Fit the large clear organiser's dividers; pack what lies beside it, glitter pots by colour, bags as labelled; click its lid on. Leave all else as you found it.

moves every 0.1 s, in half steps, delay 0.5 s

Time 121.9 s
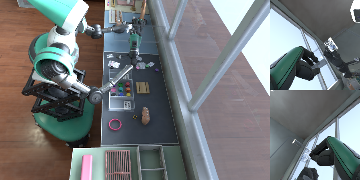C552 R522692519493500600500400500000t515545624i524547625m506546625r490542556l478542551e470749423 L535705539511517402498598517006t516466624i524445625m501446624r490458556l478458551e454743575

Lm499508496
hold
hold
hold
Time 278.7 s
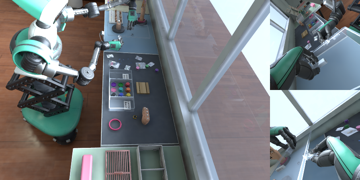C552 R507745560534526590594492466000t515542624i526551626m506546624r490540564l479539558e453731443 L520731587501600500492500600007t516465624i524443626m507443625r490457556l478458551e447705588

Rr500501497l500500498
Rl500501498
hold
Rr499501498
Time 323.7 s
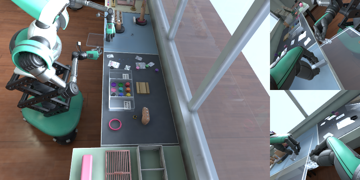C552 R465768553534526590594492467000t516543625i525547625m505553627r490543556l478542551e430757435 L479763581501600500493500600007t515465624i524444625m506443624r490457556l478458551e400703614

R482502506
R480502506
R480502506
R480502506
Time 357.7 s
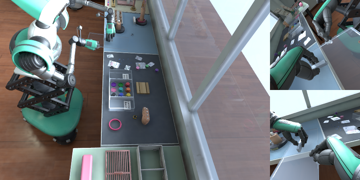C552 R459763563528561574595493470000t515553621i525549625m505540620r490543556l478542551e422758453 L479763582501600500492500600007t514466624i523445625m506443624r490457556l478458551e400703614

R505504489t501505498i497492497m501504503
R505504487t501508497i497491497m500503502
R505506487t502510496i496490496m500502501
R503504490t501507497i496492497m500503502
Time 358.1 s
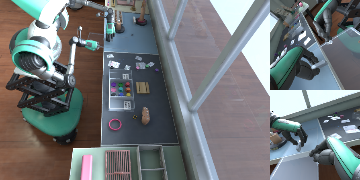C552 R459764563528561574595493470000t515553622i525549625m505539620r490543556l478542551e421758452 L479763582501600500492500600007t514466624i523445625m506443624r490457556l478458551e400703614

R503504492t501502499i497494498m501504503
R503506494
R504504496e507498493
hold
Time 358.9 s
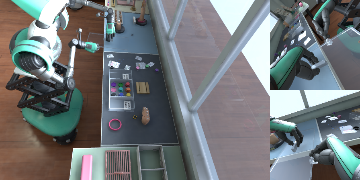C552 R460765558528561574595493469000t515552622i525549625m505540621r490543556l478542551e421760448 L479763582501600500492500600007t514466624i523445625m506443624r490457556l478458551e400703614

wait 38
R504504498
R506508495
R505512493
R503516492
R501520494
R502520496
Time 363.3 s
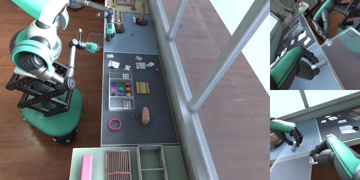C552 R460765557528561574595493469000t516551622i525549625m505540621r490543556l478542551e422759447 L479763582501600500492500600007t514466624i523445625m506443624r490457556l478458551e400703614

R504520498
R504522500
R502522502
R502518502
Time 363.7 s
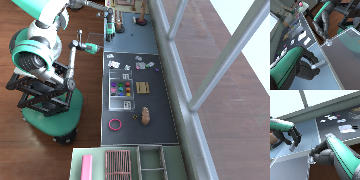C552 R460767556528561574595493469000t516551622i525549625m505540621r490543556l478542551e422760445 L479763582501600500492500600007t514466624i523445625m506443624r490457556l478458551e400703614

R502512500
hold
Rt500505498i496493497m500503502
Rt501508497i496491497m500502501
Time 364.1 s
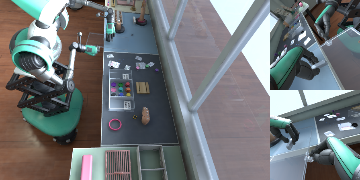C552 R460771555528560574595493469000t516551622i525549625m505540621r490543556l478542551e421760444 L479763582501600500492500600007t514466624i523445625m506443624r490457556l478458551e400703614

Rt501510496i496490496m500501501
Rt502512494i496489495m500501500
Rt502512494m500499500
Rt502514493i494489495m500498499
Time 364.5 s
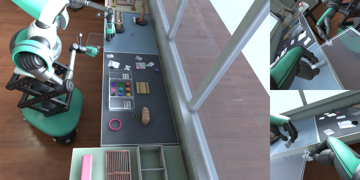C552 R460773555528561574595493469000t515552622i525549625m505540621r490543556l478542551e421761444 L479763582501600500492500600007t514466624i523445625m506443624r490457556l478458551e400703614

hold
Rm500499499
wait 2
R502506500
R504510498
R504516498
R504518496m500499500
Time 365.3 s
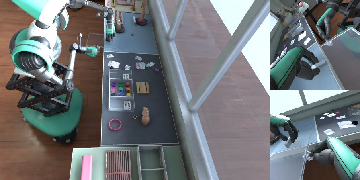C552 R460773555528561574595493469000t516554621i525548625m505540620r490543556l478542551e421761444 L479763582501600500492500600007t514466624i523445625m506443624r490457556l478458551e400703614

R502518496
R502518496
R502516496
hold
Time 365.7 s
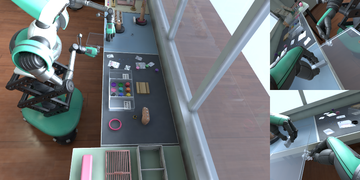C552 R460774555528560574595493469000t516554621i525549625m505540620r490543556l478542551e421761443 L479763582501600500492500600007t514466624i523445625m506443624r490457556l478458551e400703614

hold
hold
hold
hold
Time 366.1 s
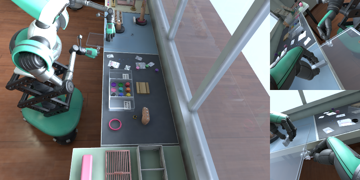C552 R460776554528560575595493469000t517554621i526549625m505540620r490543556l478542551e420761442 L479763582501600500492500600007t514466624i523445625m506443624r490457556l478458551e400703614

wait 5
R502500500
R502490504
R502484504
R500482504e511494505
R500484504e510494503
R502488504t500506497i496491496m500502501e504498502
Rt500501500i497493498m500504503
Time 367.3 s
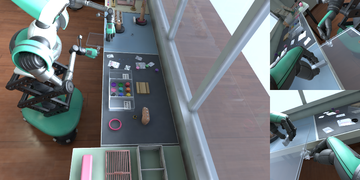C552 R460776554528560575595493470000t517554621i526549625m505540620r490543556l478542551e420761442 L479763582501600500492500600007t514466624i523445625m506443624r490457556l478458551e400703614

hold
hold
hold
hold
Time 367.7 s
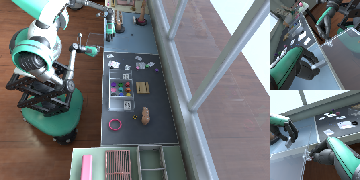C552 R460772555528561574595493469000t516554621i525549625m505540620r490543556l478542551e422760444 L479763582501600500492500600007t514466624i523445625m506443624r490457556l478458551e400703614

Rt501500499i497495498m501506503
Rt500490502i499504501m501514505r500500503l500500502
Rt500478503i500514502m501525506r500498508l501497505
Rt500473503i499519500m502530506r500498506l501498508
Rt500470503i500520500m501530506
Rt500465504i499519497m501531507r500500502l500500504
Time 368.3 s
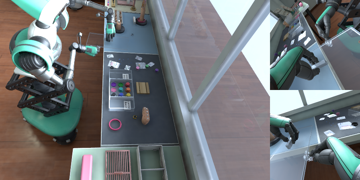C552 R460771555528561574595493469000t515553622i525548625m505540620r490543556l478542551e422760444 L479763582501600500492500600007t514466624i523445625m506443624r490457556l478458551e400703614

R504502500500500500500t500488501i498515496m500508501r500500502
Rt500499500i498512497m500499500
Ri500502500r500500502
Rt500504500i501495503m500497500
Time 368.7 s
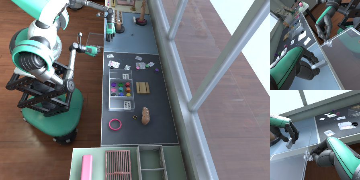C552 R460771555528561574595493470003t516540623i524558627m506557623r490541562l479539557e422760444 L479763582501600500492500600007t514466624i523445625m506443624r490457556l478458551e400703614

hold
Ri500495501r500499501
hold
Ri500499500
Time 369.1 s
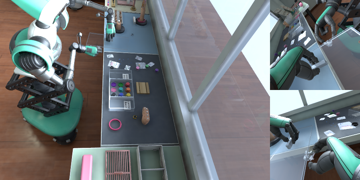C552 R460771555528560575595493470036t515522624i523576623m506571625r490541564l479539560e422760444 L479763582501600500492500600007t514466624i523445625m506443624r490457556l478458551e400703614

hold
hold
hold
R502500500
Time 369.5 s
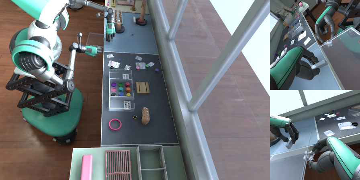C552 R460771555528560575595493470031t516524624i523569625m506570625r490540566l479539560e422760444 L479763582501600500492500600007t514466624i523445625m506443624r490457556l478458551e400703614

R501490486
R499480472
R500470460
R500466454
R501462452 L500516500
R503462451e510496461 L500510500
R515456450e518492458 L500504498
R527448445 L500500498
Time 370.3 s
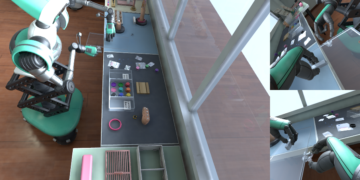C552 R460769552528560575595493470031t516524624i523569625m506570625r490540566l479539560e422761441 L479763582501600500492500600007t514466624i523445625m506443624r490457556l478458551e400703614

R537440440
R542434438
R542434438e503494466
R542432438e446528499
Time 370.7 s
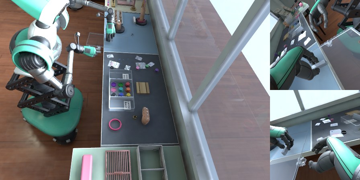C552 R459761542528560575595493470031t516524624i523569625m506570625r490540566l479539560e423761433 L479763582501600500493500600007t514466624i523445625m506443624r490457556l478458551e400703614

R543432440500500500500e392552546
R543440440e372550588
R535456450e394528594
R525472466e429508579
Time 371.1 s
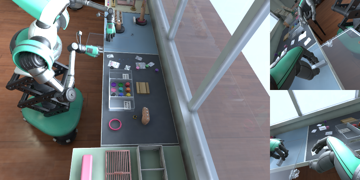C552 R466748529528560575595493470031t516524624i523569625m506570625r490540566l479539560e427758424 L479763582500600500493500600007t514465624i523444625m506443625r490457556l478458551e400703614

R512484483e464500546
Re486500517
hold
hold
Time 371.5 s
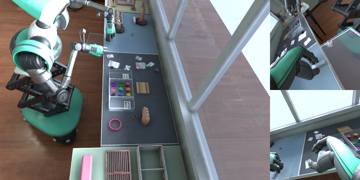C552 R475733516527560575596493471031t516524624i523569625m506570625r490540566l479539560e410766432 L479763581500600500493500600007t514465624i523444625m506443625r490457556l478458551e400703614

hold
hold
hold
R498500498
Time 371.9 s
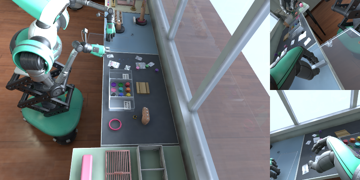C552 R478729511528560575595493471031t516524624i523569625m506570625r490540566l479539560e401767442 L479763582500600500493500600007t514465624i523444625m506443625r490457556l478458551e400703614

hold
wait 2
R502498500
R508498495500502498500
R517496488501506492500e504500484
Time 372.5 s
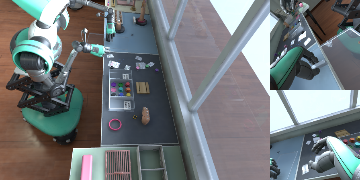C552 R478729511528560575595493470031t516524624i523569625m506570625r490540566l479539560e400767442 L479763582500600500493500600007t514465624i523444625m506443625r490457556l478458551e400703614

R528492481505512485500e509502469
R540486472506514479500e514502458
R547480463505516471500e517502448
R552470457507516465500e520498438
R552460451508514457500e521494428
R547448449507510451500e522488418
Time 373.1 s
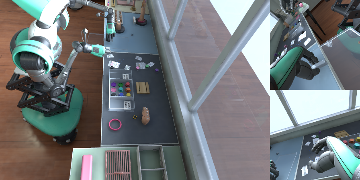C552 R480729510531559575594490468031t516524624i523569625m506570625r490540566l479539560e401767441 L479763582500600500493500600007t514465624i523444625m506443625r490457556l478458551e400703614

R539440450505504445500e526482409
R528432455503494442500e525472403
R513434463496484440500e523464399
R497438472488476441500e520452398
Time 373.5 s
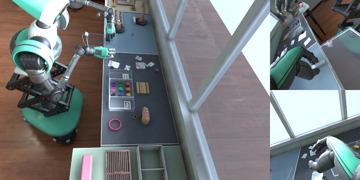C552 R490724502550548572587474457031t516524624i523569625m506570625r490540566l479539560e405767430 L479763582500600500493500600007t514465624i523444625m506443625r490457556l478458551e400703614

R482452480479466446500e518442398
R473470487470458455500e513432400
R467494489461456466500e507424405
R464518483449454475500e501416409
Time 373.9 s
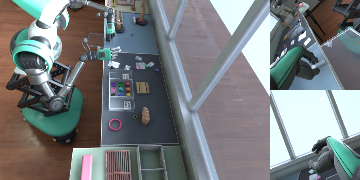C552 R499710492565522572570445454031t516524624i523569625m506570625r490540566l479539560e410763411 L479763582500600500493501600007t514465624i523444625m506443625r490457556l478458551e400703614

R467544473439458488500e494410416
R476562454432466500500e487404425 Lt504484494m499509496
R484570435429474511500e480402436
R490570415427484519500e477404446
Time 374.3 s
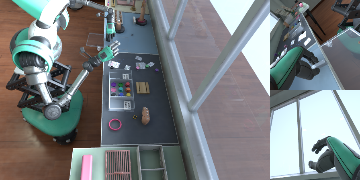C552 R495699487549512586548414484031t516524624i523569625m506570625r490540566l479539560e415746384 L479763581500600500493500600007t514465624i523444625m506443625r490457556l478458551e400703614

R498564396426498525500e472406454
R501556381428508527500e471410465
R500542375434516526500e467418473
R498528374442524526500e468428483
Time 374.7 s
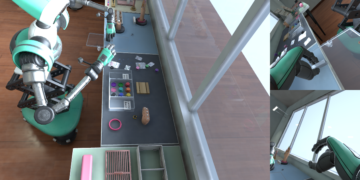C552 R489708481529543586540413530031t516524624i523569625m506570625r490540566l479539560e413731371 L479763581500600500493500600007t514465624i523444625m506443625r490457556l478458551e400703614

R499512380448528523500e469438487
R496504394456526518500
R494498410465524515500
R491494430473520511500
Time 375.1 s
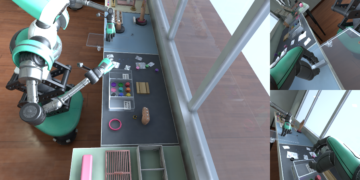C552 R487723458515584552550448569031t516524624i523569625m506570625r490540566l479539560e407711361 L479763581500600500493500600007t514466624i523444625m506443625r490457556l478458551e400703614

R493494452483514508500
R496496476490508505500
R499498492 Lt502484495
R500500500
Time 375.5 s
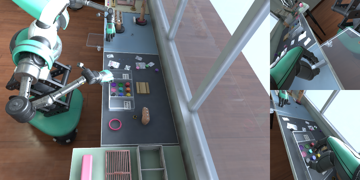C552 R485728429504599512572489569031t516524624i523569625m506570625r490540566l479539560e399695358 L479763581500600500493500600007t514466624i523444625m506443625r490457556l478458551e400703614

hold
hold
hold
hold
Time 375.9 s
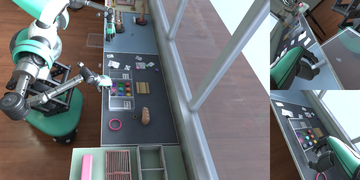C552 R484727419500600501578500562031t516524624i523569625m506570625r490540566l479539560e397692358 L479763581500600500493500600007t515466624i523444625m506443625r490457556l478458551e400703614

hold
hold
hold
hold
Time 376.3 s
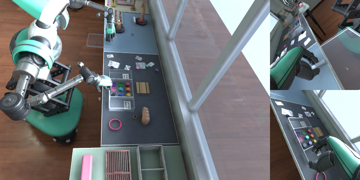C552 R484727419500600500578500562031t516524624i523569625m506570625r490540566l479539560e397692358 L479763581500600500493500600007t514466624i523444625m506443625r490457556l478458551e400703614

hold
hold
hold
hold
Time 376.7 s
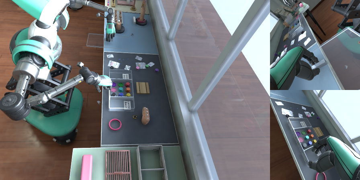C552 R484727419500600500578500562031t516524624i523569625m506570625r490540566l479539560e397692358 L479763581500600500493500600007t514466624i523444625m506443625r490457556l478458551e400703614

hold
hold
hold
hold
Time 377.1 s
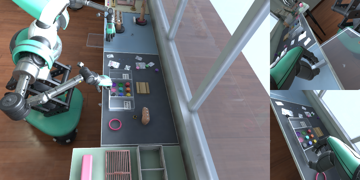C552 R484727419500600500578500562031t516524624i523569625m506570625r490540566l479539560e397692358 L479763581500600500493500600007t514466624i523444625m506443625r490457556l478458551e400703614

hold
hold
hold
hold
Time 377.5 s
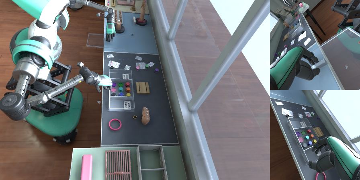C552 R484727419500600500578500562031t516524624i523569625m506570625r490540566l479539560e397692358 L479763581500600500493500600007t514466624i523444625m506443625r490457556l478458551e400703614

hold
hold
Lt501484495m500508497
hold
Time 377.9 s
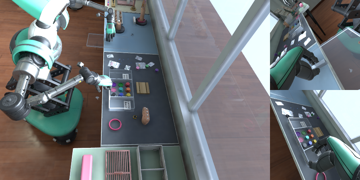C552 R484727419500600500578500562031t516524624i523569625m506570625r490540566l479539560e397692358 L479763582500600500493500600007t514466624i523444625m506443624r490457556l478458551e400703614

hold
hold
hold
hold
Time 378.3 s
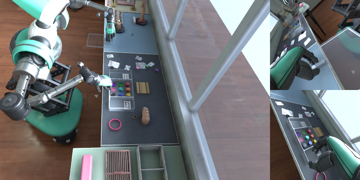C552 R484727419500600500578500562031t516524624i523569625m506570625r490540566l479539560e397692358 L479763582500600500493500600007t514466624i523444625m506443624r490457556l478458551e400703614

hold
hold
hold
hold
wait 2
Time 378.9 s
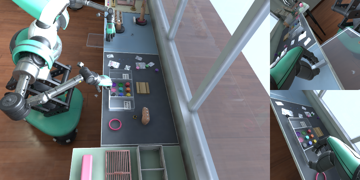C552 R484727419500600500578500562031t516524624i523569625m506570625r490540566l479539560e397692358 L479763581500600500493500600007t514466624i523444625m506443625r490457556l478458551e400703614

hold
hold
hold
hold
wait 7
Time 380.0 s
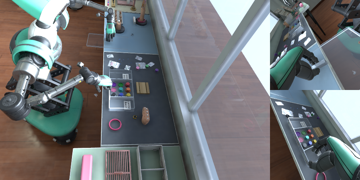C552 R484727419500600500578500562031t516524624i523569625m506570625r490540566l479539560e397692358 L479763581500600500493500600007t514466624i523444625m506443625r490457556l478458551e400703614

hold
hold
hold
hold
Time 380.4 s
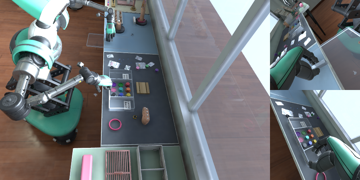C552 R484727419500600500578500562031t516524624i523569625m506570625r490540566l479539560e397692358 L479763581500600500493500600007t514466624i523444625m506443625r490457556l478458551e400703614

hold
hold
hold
hold
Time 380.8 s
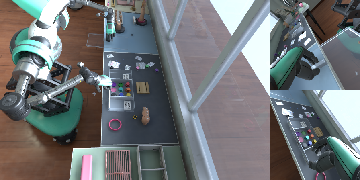C552 R484727419500600500578500562031t516524624i523569625m506570625r490540566l479539560e397692358 L479763581500600500493500600007t514466624i523444625m506443625r490457556l478458551e400703614

hold
hold
hold
hold
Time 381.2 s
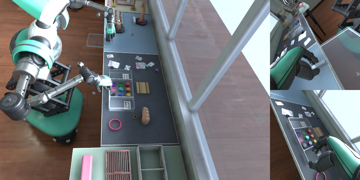C552 R484727419500600500578500562031t516524624i523569625m506570625r490540566l479539560e397692358 L479763581500600500493500600007t514466624i523444625m506443625r490457556l478458551e400703614

hold
hold
hold
hold
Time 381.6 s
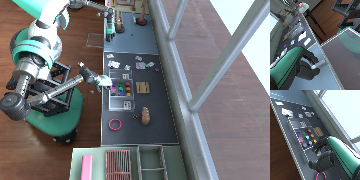C552 R484727419500600500578500562031t516524624i523569625m506570625r490540566l479539560e397692358 L479763581500600500493500600007t514466624i523444625m506443625r490457556l478458551e400703614

hold
hold
hold
hold
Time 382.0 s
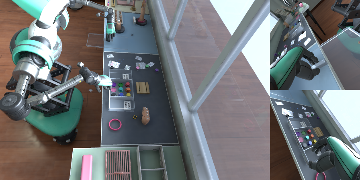C552 R484727419500600500578500562031t516524624i523569625m506570625r490540566l479539560e397692358 L479763581500600500493500600007t514466624i523444625m506443625r490457556l478458551e400703614

hold
hold
hold
hold
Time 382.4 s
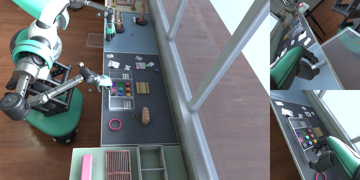C552 R484727419500600500578500562031t516524624i523569625m506570625r490540566l479539560e397692358 L479763581500600500493500600007t514466624i523444625m506443625r490457556l478458551e400703614

hold
hold
hold
hold
